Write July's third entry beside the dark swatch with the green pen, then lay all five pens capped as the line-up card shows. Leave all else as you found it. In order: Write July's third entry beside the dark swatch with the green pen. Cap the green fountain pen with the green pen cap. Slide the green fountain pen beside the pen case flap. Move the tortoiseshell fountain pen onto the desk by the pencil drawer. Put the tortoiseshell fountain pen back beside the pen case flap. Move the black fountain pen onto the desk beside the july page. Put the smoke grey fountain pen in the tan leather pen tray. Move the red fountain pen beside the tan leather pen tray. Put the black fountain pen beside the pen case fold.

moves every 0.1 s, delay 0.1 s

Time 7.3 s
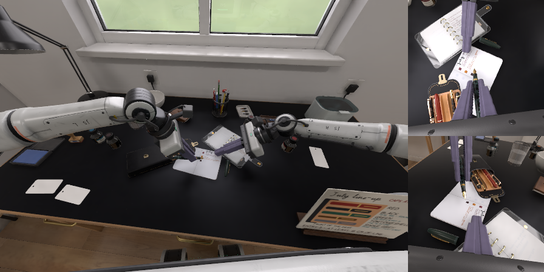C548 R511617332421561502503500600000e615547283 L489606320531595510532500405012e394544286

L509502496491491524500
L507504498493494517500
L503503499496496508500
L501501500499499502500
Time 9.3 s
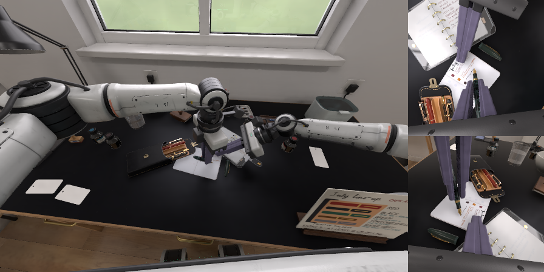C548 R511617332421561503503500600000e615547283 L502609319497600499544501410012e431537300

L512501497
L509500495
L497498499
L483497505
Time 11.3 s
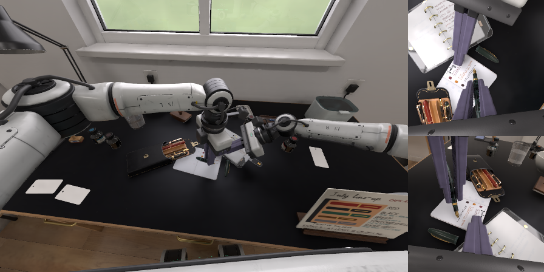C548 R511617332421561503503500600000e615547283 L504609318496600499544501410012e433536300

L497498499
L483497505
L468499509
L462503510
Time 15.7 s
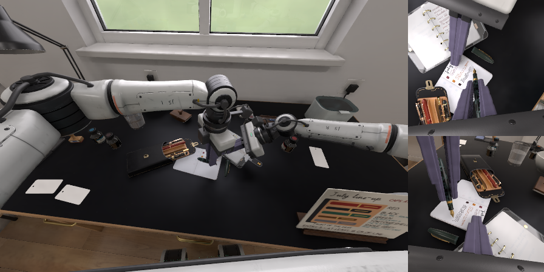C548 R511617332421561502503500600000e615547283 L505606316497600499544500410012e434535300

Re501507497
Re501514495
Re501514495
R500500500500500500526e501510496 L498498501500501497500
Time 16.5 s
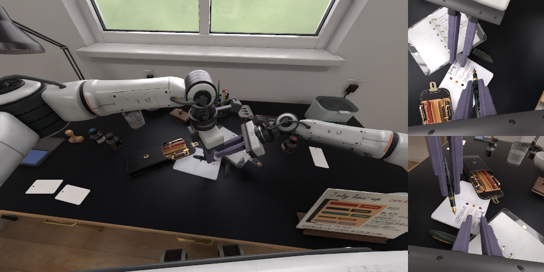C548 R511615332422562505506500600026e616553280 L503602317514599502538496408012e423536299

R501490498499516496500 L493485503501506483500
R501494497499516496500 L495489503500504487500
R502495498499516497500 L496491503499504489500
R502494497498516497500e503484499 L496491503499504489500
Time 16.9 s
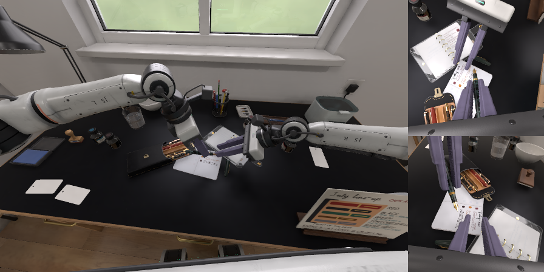C548 R512611331429567522530500595026e620545277 L500596319538592500529488405012e405541293

R503495496498518497500e502490499 L495490502499504487500
R503496495498520497500 L494489503499505486500
R504496495497521496500 L494488504498505486500
R505496496497521496500 L494488504498505486500
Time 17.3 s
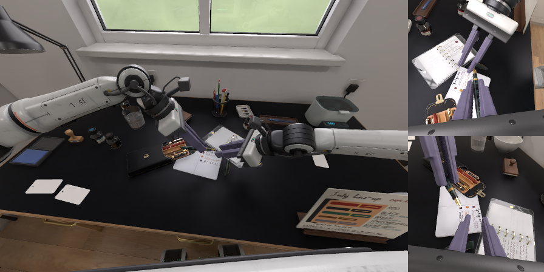C548 R513608328441571539555500583026e621541276 L498591320556583495519482403012e396546287

R506498494496526496500 L493485504497506482500
R508500491494535495500e475514527 L491479505494508476500
R509500489493540496500e460513537 L488476507492509473500
R509501488493541497500 L488476507490510473500
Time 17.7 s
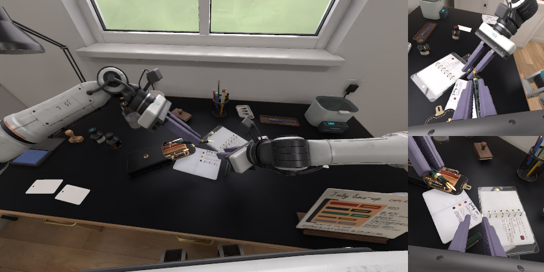C548 R517608325467577554586501551026e615547283 L494583322578561483501472404012e390554281

R509504488492539497500 L490478506489510475500
R509506489492535498500e453512526 L491479505489509478500
R507506490493531499500e461499521 L492482505490507481500
R506504492494527499500e468488518 L494484504491506484500
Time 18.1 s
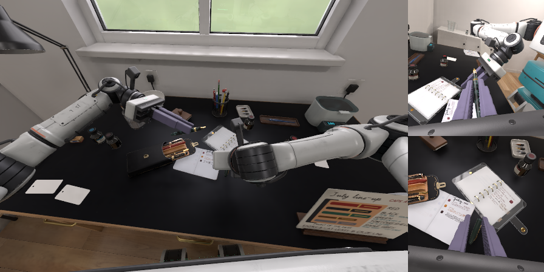C548 R520609320501584554600501496026e595553297 L489573325590525464476461411012e395563281

R504503494495519500500e480488511 L496489502493504489500
R502502497498508500500 L498495501
hold
L500500500500501500500
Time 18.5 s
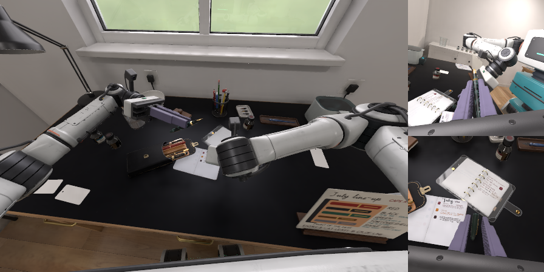C548 R522610318513586549597500474026e586549302 L487569326591510459466458416012e401566283

L500501500
hold
R500505500e500499500
R500514501e499496501
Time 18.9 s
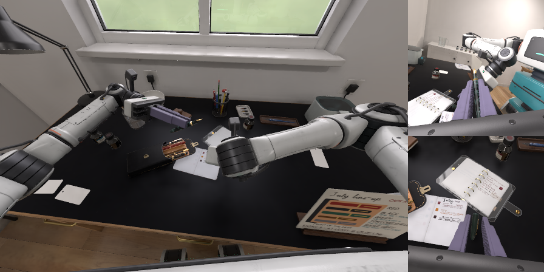C548 R522610318513586549597500474026e586549302 L487569326590509458465458416012e401566283

R499517501e498496502
R500515500
R500511500
R500508500
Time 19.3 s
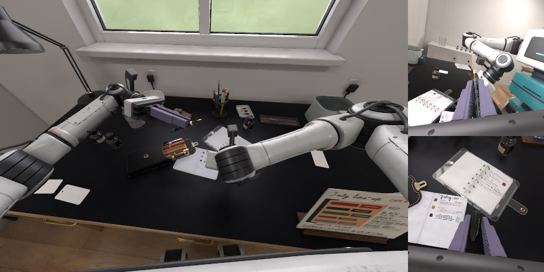C548 R522617318513586549597500474026e586549302 L487569326590510458465458416012e401566283

R499505500
hold
hold
R500500500500500500474
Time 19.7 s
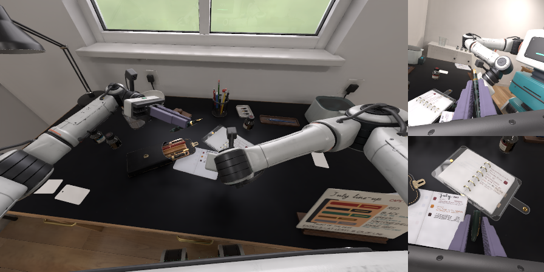C548 R522619318513586549597500474026e585550302 L487569326590510458465458416012e401566283

hold
hold
hold
hold
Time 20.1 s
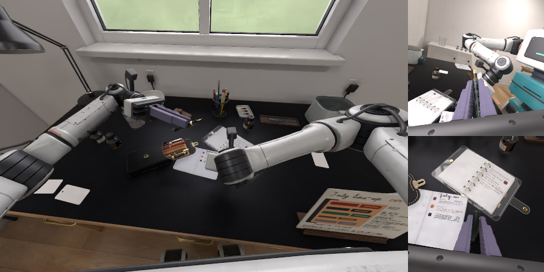C548 R522619318513586549597500474016e585550302 L487569326590510458465458416012e401566283

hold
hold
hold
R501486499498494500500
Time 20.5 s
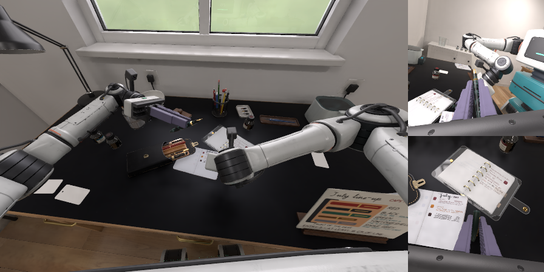C548 R522619318513586549597500474015e585550302 L487569326590510458465458416012e401566283

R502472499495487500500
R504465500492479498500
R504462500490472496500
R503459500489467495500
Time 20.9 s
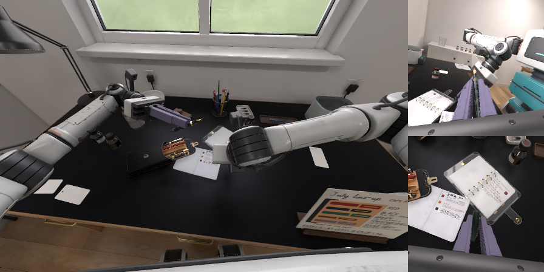C548 R523606318504590543600496499017e593542300 L487569326590510458465458416012e401566283

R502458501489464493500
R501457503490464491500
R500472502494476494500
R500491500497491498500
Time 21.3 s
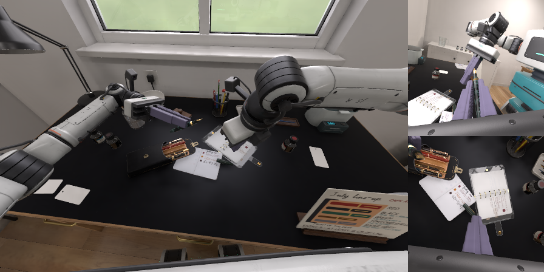C548 R523588319495596528586490549000e602529295 L487569326590510458465458416012e401566283

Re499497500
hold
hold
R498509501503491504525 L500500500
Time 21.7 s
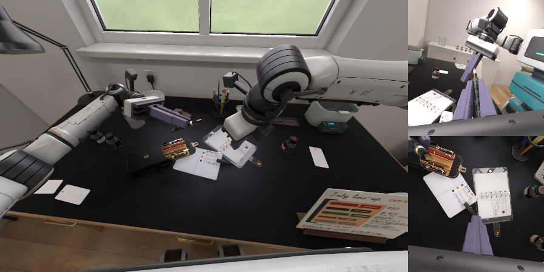C548 R523587319495596526584490553000e602528295 L487569326590510458465458416012e401566283

R495519503507481508500
R493526504509474512500
R491530505508470515500
R491531504506469516500
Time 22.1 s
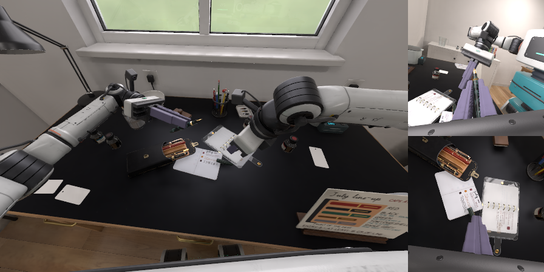C548 R521596320473591530565494576001e611535288 L487569326590510458465458416012e401566283

R492530504505469517500
R493527504504473516500
R495521505503479513500
R497511503502488508500e501504497
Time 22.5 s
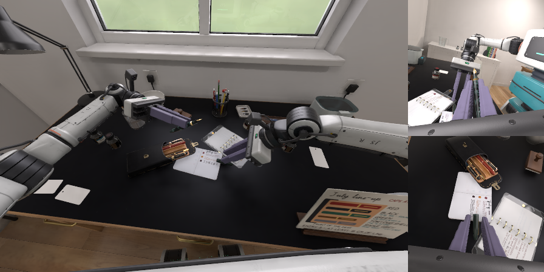C548 R517609322442579517528500596025e622545275 L487569326590510458465458416012e401566283

R499503502501496503500e500499500
hold
hold
R500507499
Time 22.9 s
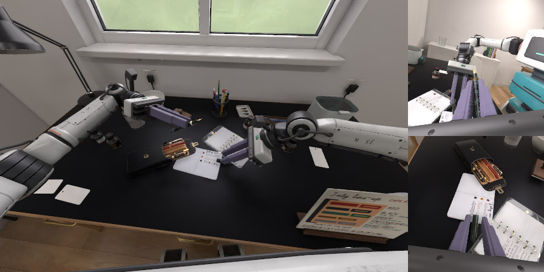C548 R517611323437576514521500598025e622546274 L487569326590510458465458416012e401566283

R500514499
R500515500
R500513500
R500510499
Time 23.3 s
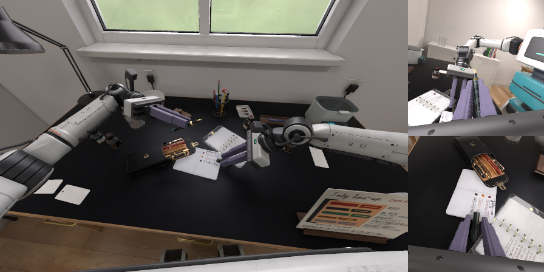C548 R517616323437576514521500598025e622548274 L487569326590510458465458416012e401566283

R500506499
R500503500
hold
hold
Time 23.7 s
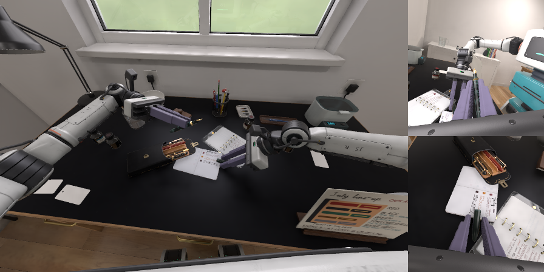C548 R517618322437576514521500598025e621549274 L487569326590510458465458416012e401566283

R500500500500500500475
hold
hold
hold
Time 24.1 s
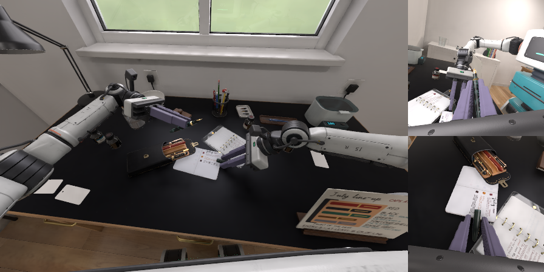C548 R517618322437576514521500598021e621549274 L487569326590510458465458416012e401566283

hold
hold
hold
hold
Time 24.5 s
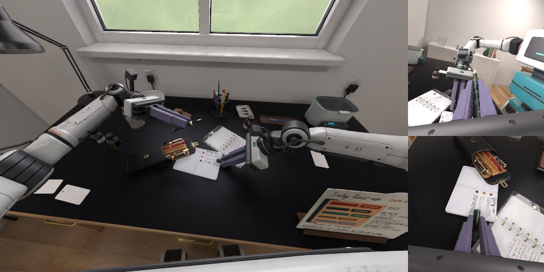C548 R517618322437576514521500598014e621549274 L487569326590510458465458416012e401566283

R501486500500499497500
R502470500500499493500
R503461500501498488500
R503457501501497485500
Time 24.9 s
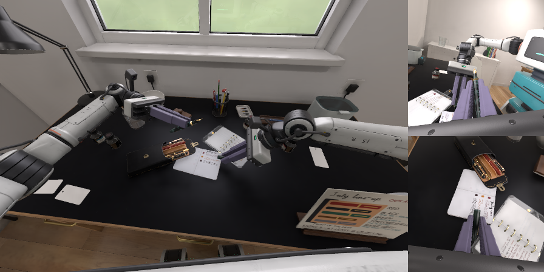C548 R518610322443581513520498598014e621546276 L487569326590510458465458416012e401566284

R503454500501496483500e481469525
R503450500502496481500
R503448500503496480500
R502447500503496480500
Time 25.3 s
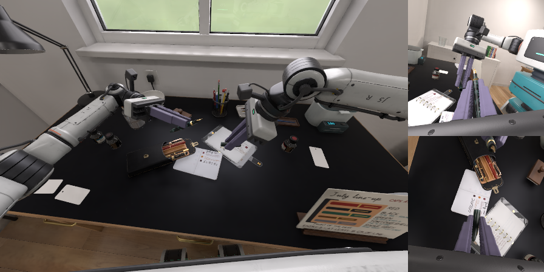C548 R519588323465593514513490599014e614533285 L487569326590510458465458416012e401566284

R500448500504496480500
R496449500504496481500
R490453501504496482500e455457513
R484461502504497484500
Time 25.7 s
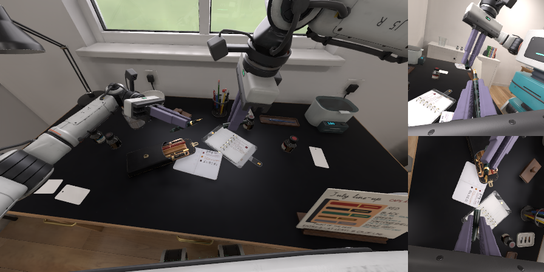C548 R518565323492598518502482598014e598516294 L487569326590510458465458416012e401566284

R477480502504498489500
R473498502502499495500
R476507503
R481509503
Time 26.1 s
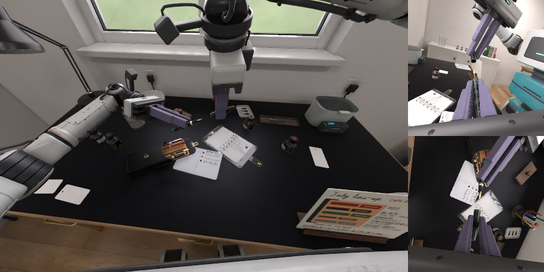C548 R508558323506597522497478598014e579504299 L487569326590510458465458416012e401566283

R486509502
R489507501
R491506501
R493504501
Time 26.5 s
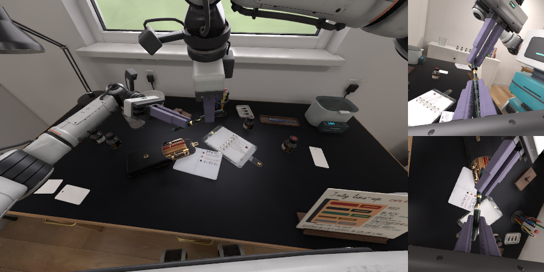C548 R502562324506597522497478598014e573505301 L487569326590510458465458416012e401566283

R496502500
hold
R500500500
hold
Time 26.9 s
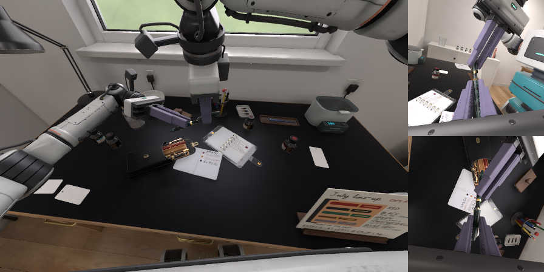C548 R501563324506597522497478598014e571506301 L487569326590510458465458416012e401566283

hold
R499501500
R498502501
R498503501
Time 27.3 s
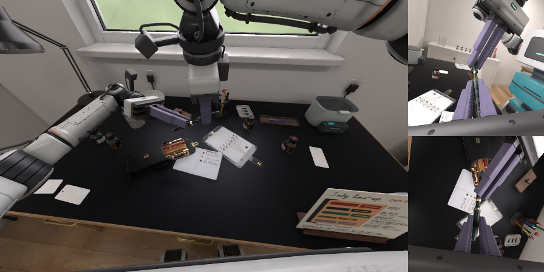C548 R500563324506597522497478598014e571506301 L487569326590510458465458416012e401566283

R497502501
R496502500
R496502500
R497502500
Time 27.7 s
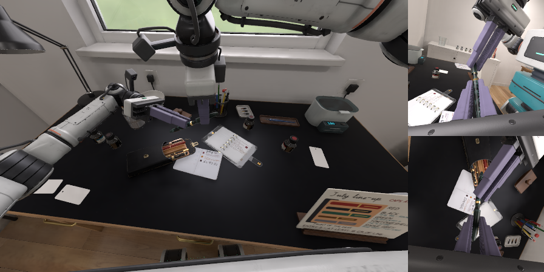C548 R499564325506597522497478598014e570506301 L487569326590510458465458416012e401566283

hold
hold
R501499499
R503498499
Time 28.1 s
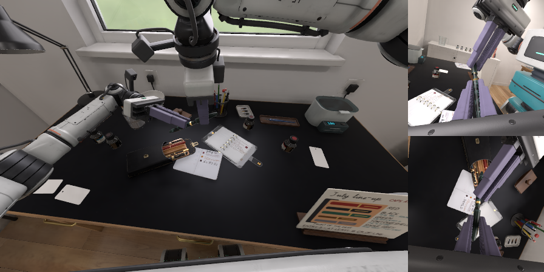C548 R499564325506597522497478598014e569506302 L487569326590510458465458416012e401566283

R503498499
hold
R501500500
hold
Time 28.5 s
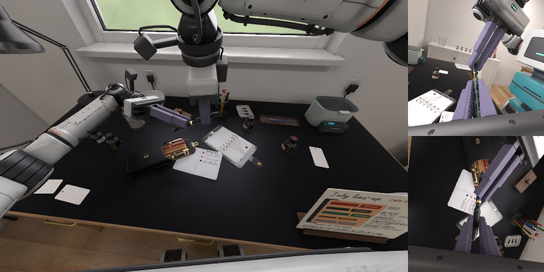C548 R500563324505597522497478598014e570506301 L487569326590510458465458416012e401566283

hold
hold
R499500500
R497501500
